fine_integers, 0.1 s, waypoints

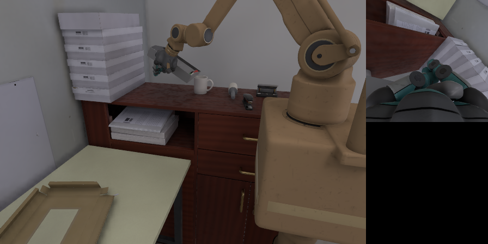R 633 -328 465, 57 -20 -79, 81 0 58, 4, tips 0 14 99, 10 6 120, -10 6 120. Camera 222 723 699, 25 -88 -40, -96 -27 0
63287,-32835,46470,18454,17392,4001,429,0,1354,9854,1046,604,12028,-1040,600,12011

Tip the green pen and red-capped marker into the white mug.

63225,-33536,46004,18383,17392,3831,0,0,2111,8792,354,266,11580,-341,232,11552
